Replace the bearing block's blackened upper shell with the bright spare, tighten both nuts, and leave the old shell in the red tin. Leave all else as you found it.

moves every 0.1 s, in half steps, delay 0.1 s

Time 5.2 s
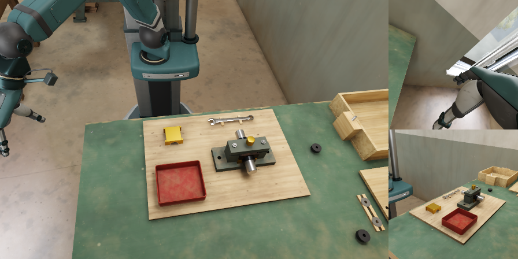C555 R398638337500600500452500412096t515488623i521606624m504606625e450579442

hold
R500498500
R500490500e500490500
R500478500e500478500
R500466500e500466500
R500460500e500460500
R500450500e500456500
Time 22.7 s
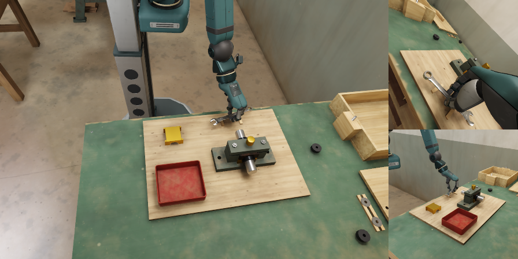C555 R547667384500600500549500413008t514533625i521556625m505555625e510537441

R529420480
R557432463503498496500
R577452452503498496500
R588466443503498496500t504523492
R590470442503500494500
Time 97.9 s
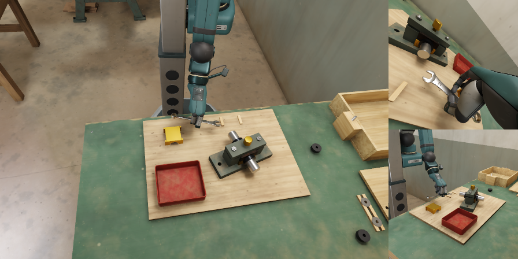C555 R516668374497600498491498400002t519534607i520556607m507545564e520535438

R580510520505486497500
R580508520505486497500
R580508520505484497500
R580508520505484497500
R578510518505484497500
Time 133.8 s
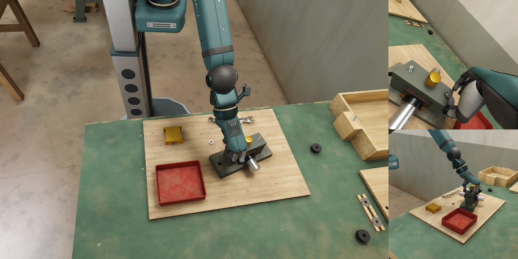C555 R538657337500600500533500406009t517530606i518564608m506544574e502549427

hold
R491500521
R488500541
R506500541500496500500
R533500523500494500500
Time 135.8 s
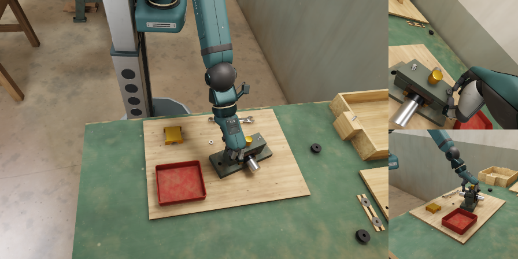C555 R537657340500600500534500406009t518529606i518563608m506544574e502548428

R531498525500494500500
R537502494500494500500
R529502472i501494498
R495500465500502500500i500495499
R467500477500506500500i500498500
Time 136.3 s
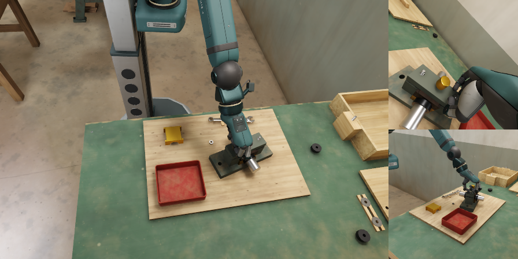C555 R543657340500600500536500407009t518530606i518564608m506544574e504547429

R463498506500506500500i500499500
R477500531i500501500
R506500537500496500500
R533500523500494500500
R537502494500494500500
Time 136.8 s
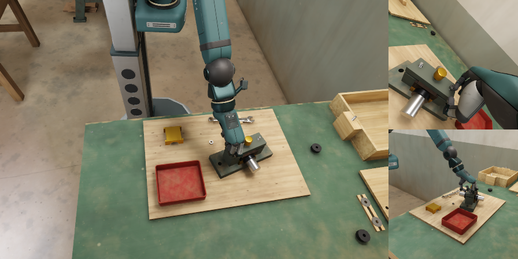C555 R538657343500600500535499406011t518530606i517569609m506544574e502545430

R527502472i501494498
R495500465500502500500i501496499
R469500477500506500500i500498500
R463498506500506500500i499500500
R477500531i499501500
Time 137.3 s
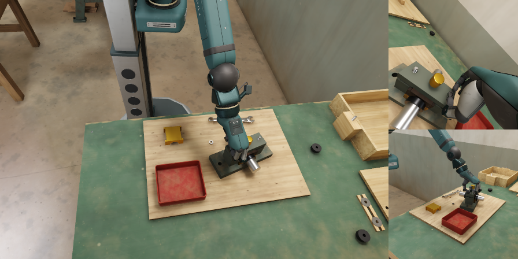C555 R539657338500600500534500406010t518529607i518563608m506544574e503548428

R506500537500498500500i500501500
R533500523500494500500
R537502494500494500500
R527502472i501494498
R495500465500502500500i501496499
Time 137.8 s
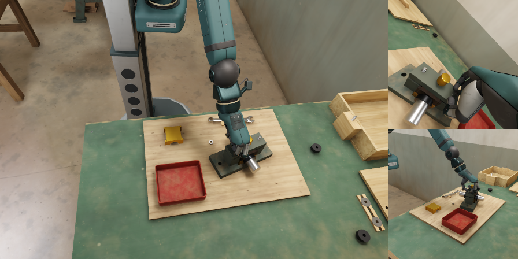C555 R542657342500600500536500407009t518530606i518565608m506544574e503546430

R467500477500506500500i500498500
R463498506i500499500
R477500531i500501500
R508500538500496500500i500501500
R533500523500494500500
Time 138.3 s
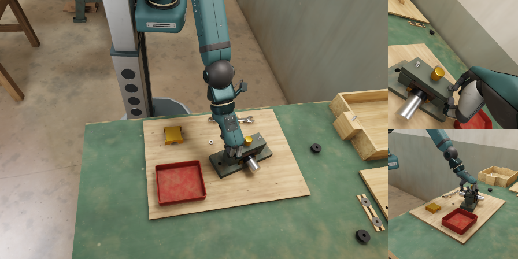C555 R537657342500600500534500406009t518530606i518564608m506544574e501546429

R537502494
R527502472i501494498
R495500465500502500500i500496499
R467500477500506500500i500498500
R463498506i500499500
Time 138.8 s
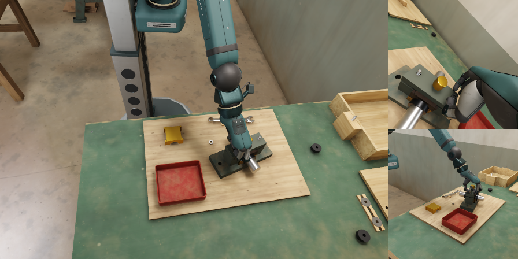C555 R541657339500600500535500406011t519528607i518563607m506544574e504548428

R477500533i500501500
R508500540500496500500
R533500523500494500500
R538502492
R527502470i501494498
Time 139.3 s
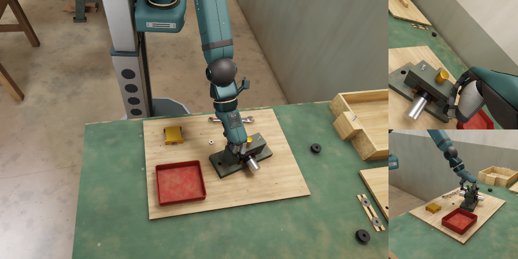C555 R541657343501600500536500407011t518530606i517568609m506544574e502545430

R495500465500502500500i501496499
R469500475500506500500i500498500
R478498499i500499500
R502498516500498500500i499501500
R509498518i500501500
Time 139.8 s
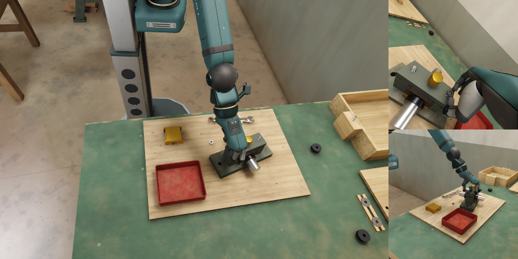C555 R539657339501600500534500406009t518530606i518563608m506544574e502548428

R505500509
hold
hold
Rt500505500i500495500
hold
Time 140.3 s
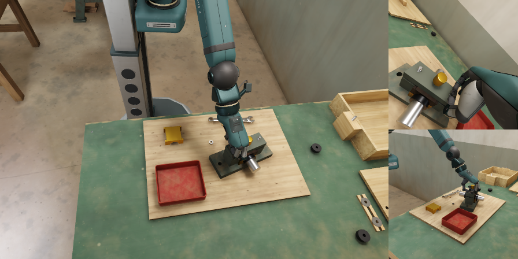C555 R540657340500600500535500406009t518530606i518564608m506544574e503547429

hold
Ri501495500
Rt500499499i500498499
Rt501503497i501494497m500500497
Rt502508495i502491494
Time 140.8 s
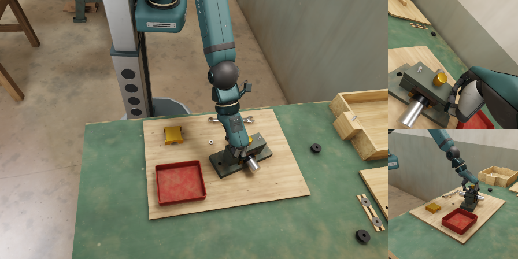C555 R540657340500600500535500406003t517534606i518559608m506544574e503547429

Rt501509495m500500497
Rt501510496i502490495m500500497
Rm500500497
Rm500500497
Rm500500497
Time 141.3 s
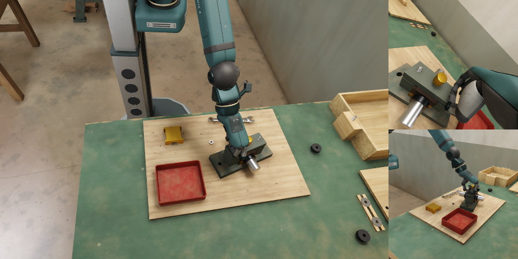C555 R540657340500600500535500406000t518536605i519558607m506544569e503547429

Rm500500497
hold
Rm500500497
hold
hold
R500496500m500501498
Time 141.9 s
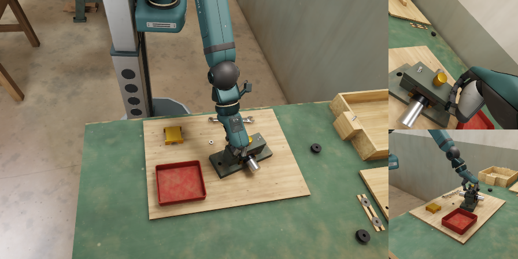C555 R540657340500600500535500406000t518536605i519558607m506544564e503547429

R500494500
R500492500
R500492502
R500488500
R500484500
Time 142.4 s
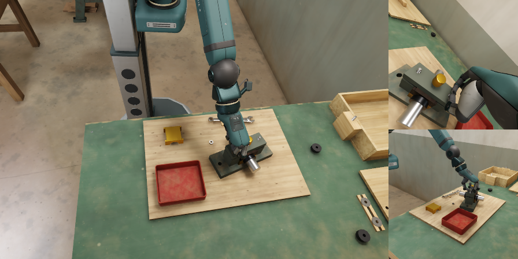C555 R540656341500600500535500406001t518536605i519558607m506545562e503546429

R500480500
R500480500
R500486500
hold
hold
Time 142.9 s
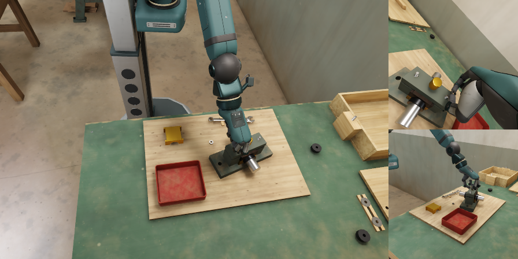C555 R540652340500600500535500406001t518536605i519558607m506545562e502544431

hold
R476500513500504500500
R451498527500506500500
R427496541500510500500
R416498548500512500500
R412518547500514500500
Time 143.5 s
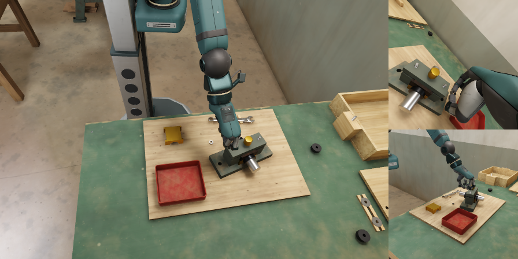C555 R532651345500600500531500405001t518536605i519558607m506545562e498540434

R421542541500512500500
R445574526502508500500
R472594512
R489596504
R496584501500500500500
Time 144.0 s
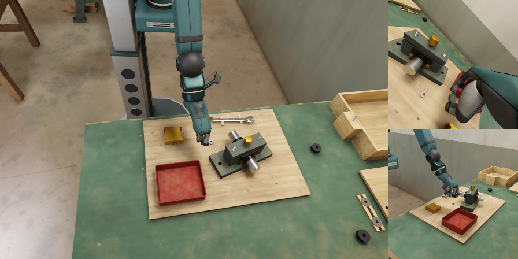C555 R516664354500600500523500403001t518536605i519558607m506545562e493541431

R498562500
R500544500
R500524500
hold
hold
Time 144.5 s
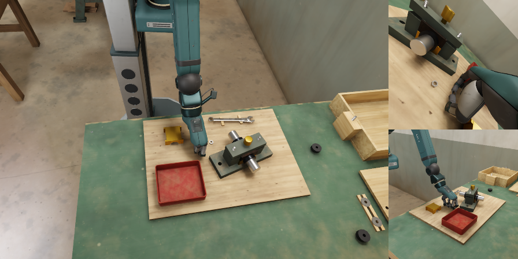C555 R516679354500600500523500403001t518536605i519558607m506545562e495550424

Rt502507497i501492496
Rt500502499i500497499
Rt500499500i500501500
Rt500497500i500503500
Rt500496500i500504500
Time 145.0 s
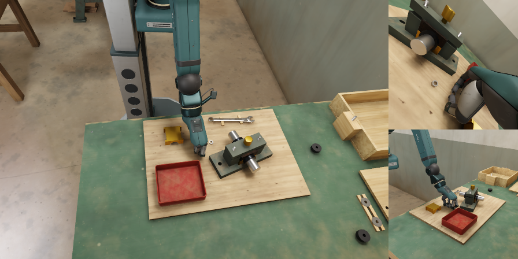C555 R516679354500600500523500403002t518534606i519558607m506545562e495550424

hold
hold
Ri500502500
hold
Rt500501500
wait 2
R500478500
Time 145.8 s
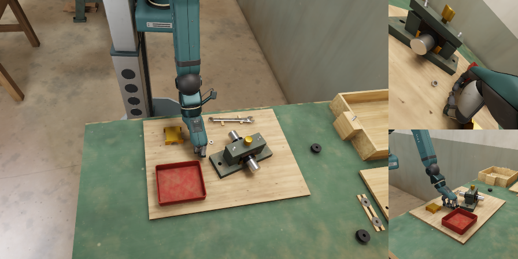C555 R516680354500600500523500403008t518531606i519563607m506545562e495550424

R500452500
R500430500t500499500m500499504
R500422500i499501501m500499506
R500424500
R500434500m500500506
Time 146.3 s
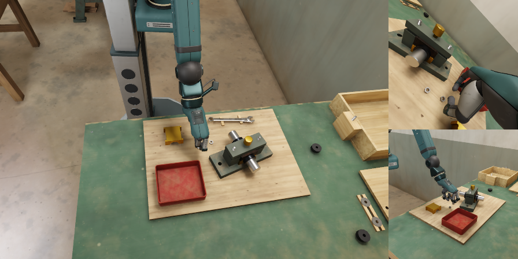C555 R516667354500600500523500403008t518531606i519563607m506544566e494542430

R500458500m500500506
hold
hold
Rm500500502
Rt500499501m500500501
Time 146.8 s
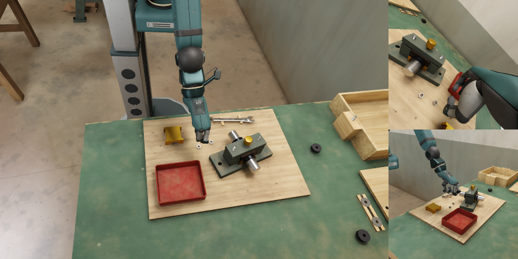C555 R516658354500600500523500403008t518530606i518564608m506544573e492537435

Rt500497505i499504506m500500504
Rt500486514i498517515m499502519
Rt501475518i500531517m498522542
Rt501465513i502532510m498555546
Rt499474505i503522502m499554531
Rt497483499i504509499m500539510
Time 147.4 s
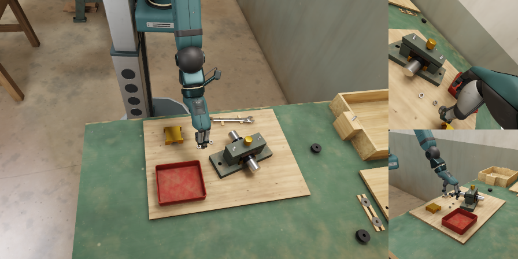C555 R516658354500600500523500403057t518506625i517594626m504562615e492537435

Rt497492498i503506499m500520500
hold
R500496500t499508501i501494501m500492500
R500474500t500515501i500485501
R502448500498500500500m500488500
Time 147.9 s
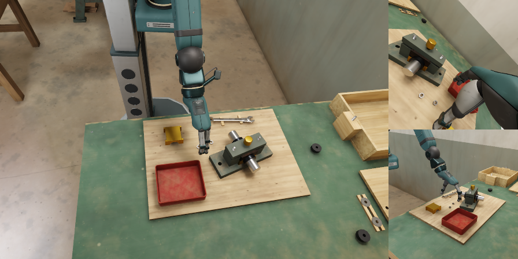C555 R516658354500600500523500403096t515490624i521604625m504604625e492537435

R514432500494496499500t500510500i500490500m500489500
R531432499488494498500t499504500i500496500m500495500
R549448495483492495500t500504500i500495500m500495500
R559470495479490493500t500504500i500499500m500500499
R563486495477488492500t501511500i500494500m500497500
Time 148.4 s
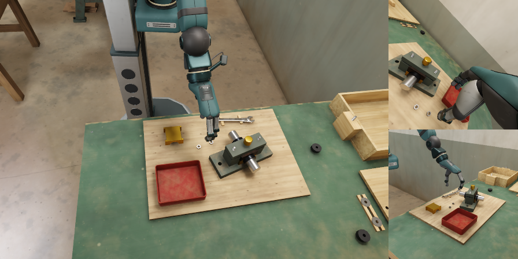C555 R521643353502600492526492404067t515506625i521588626m504588625e492530443

R563490495475488492500t500503500i500498500m500498500
R565492496475488492500t500509499i500492499m500495500
R565494496477490490500t499495500i500502500m500499500
R563494495477490490500m500501500
R561494495479490491500
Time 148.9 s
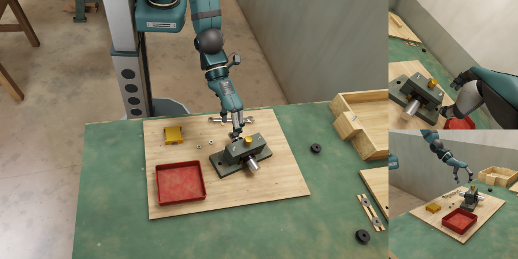C555 R537640351511596473535471411053t515514624i521581625m504584625e498532443

R551496496481492491500
R543496496485494492500
R524498500490496497500
hold
hold
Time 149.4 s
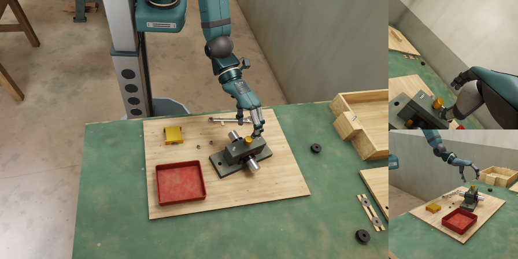C555 R549639349519590460538456419063t515508625i521586626m504586625e502535441

hold
R503504496508500503500
R503508492515500506500
R505514491523500510500
R505516491526500512500
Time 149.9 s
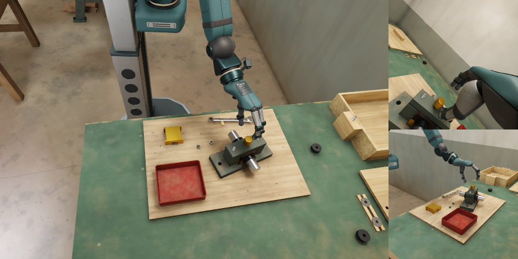C555 R550640349517592464539460417063t515508625i521586626m504586625e503535441

R506518489528500512500
R506518489528500512500
R506520489528500514500
R506524489528500514500
R503536490523500510500
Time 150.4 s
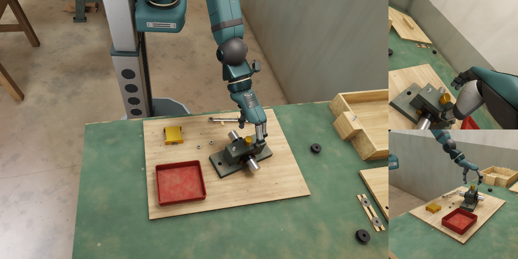C555 R551645347506599488542487410063t515508625i521586626m504586625e504538438

R503548494515500506500
R501548496
R500540498
R500522500500500500500
R500510502
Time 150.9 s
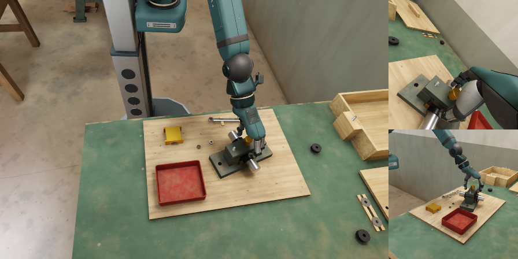C555 R551655346500600500542500409063t515508625i521586626m504586625e507546431

hold
hold
R500498500t501504500i500496500m500495500
hold
Ri500496500m500495500
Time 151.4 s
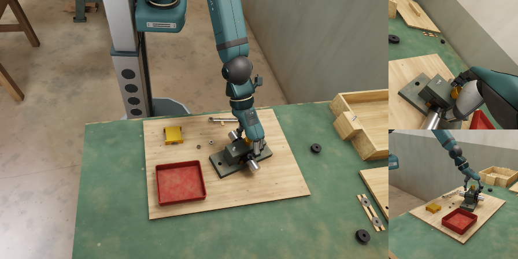C555 R551657346500600500542500409060t515509625i521584626m504584625e507546431

Rt500503500i500495500m500495500
Rt500504500i500495500m500495500
Ri500495500m500495500
Rt500504500i500495500m500495500
Rt500504500i500494500m500501500
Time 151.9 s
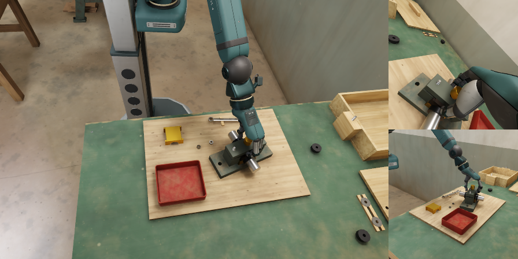C555 R551657346500600500542500409048t515515625i521577626m504577625e507546431

Rt500504500i500500499m500501500
Rt500505500i500501500
Rt500505500
Rt500505500
Rt500504499i500497500m500498500
Rt501513497i500490498m500495499
Rt502523494i500484497m500492498
Rt502526493i499483496m500491498
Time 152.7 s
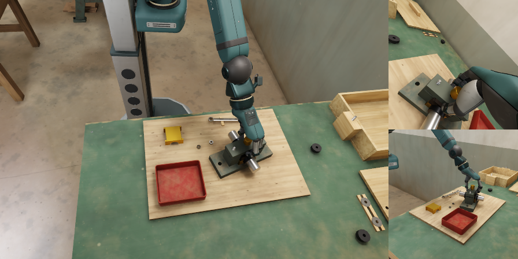C555 R551657346500600500542500409040t515521624i521576625m504577625e507546431

Rt502526492i499482496m500491498
Rt502526492
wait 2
R500496500
R500492500
R500488500
R500484500
R500480500
R500478500
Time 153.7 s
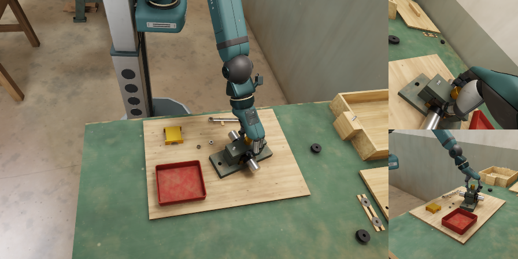C555 R551656346500600500542500409038t515522624i521575625m504576625e507546432

R500474500
R498472500
R498472500
R500472502
R500472502
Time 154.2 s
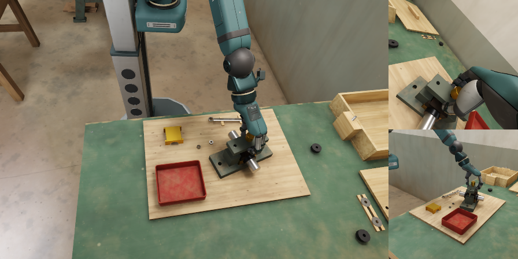C555 R551650346500600500542500409038t515522624i521575625m504576625e506543433

R500470502
R500478500
R500488500
hold
hold
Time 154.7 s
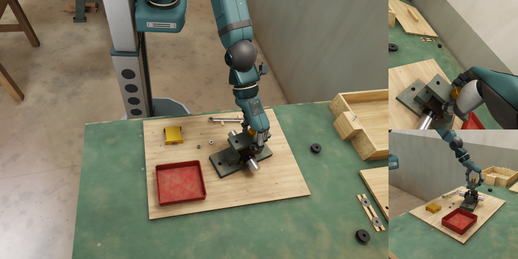C555 R551646346500600500542500409038t515522624i521575625m504576625e505541435

R520496489500498500500
R544498476500494500500
R568502464500492500500
R579504459498490500500
R588502455498490500500
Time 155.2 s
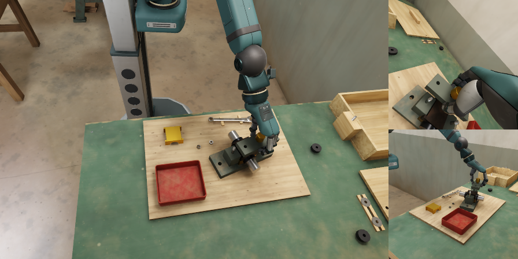C555 R559646342500600501545501411038t515522624i521575625m504576625e509546432

R590504453498490500500
R586522456498490500500
R574544463498492500500
R548570477
R524584489
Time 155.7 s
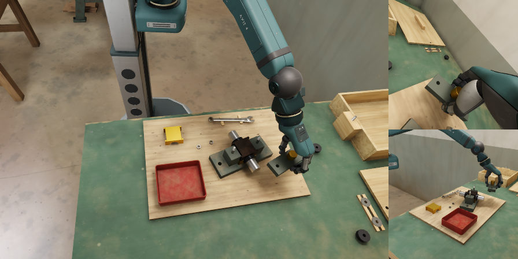C555 R581652330499600500553501415038t515522624i521575625m504576625e520568424

R507584497
R502570500
R500554502
R500536500
R500516500
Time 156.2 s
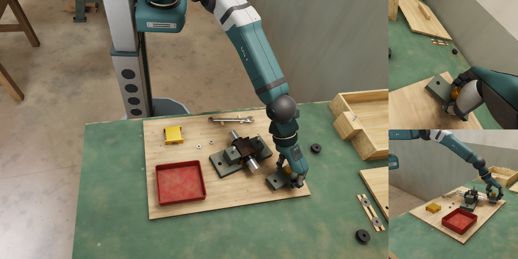C555 R584672329499600500553500415038t515522624i521575625m504576625e523584420

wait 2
R498502502t501519495i500486497m500493498
Rt500507499i500495500m500498500
Rt500499500i500501500m500501500
Rt500497500i500503500m500503500
Rt500495500i500505500m500505500
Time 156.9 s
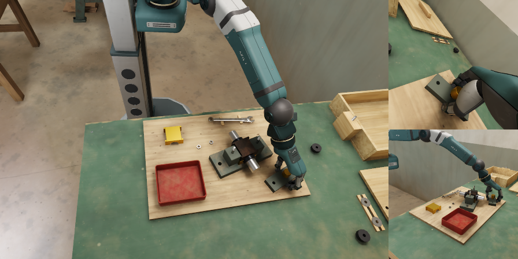C555 R584675329500600499553500415040t515521624i521577626m504577626e523585420

Rt500487500i500510500m500510500
Rt500486500i500510500
Rt500487499i500509499m500507499
Rt500495499i500505499m500504499
Rt500502500i500497500m500503500
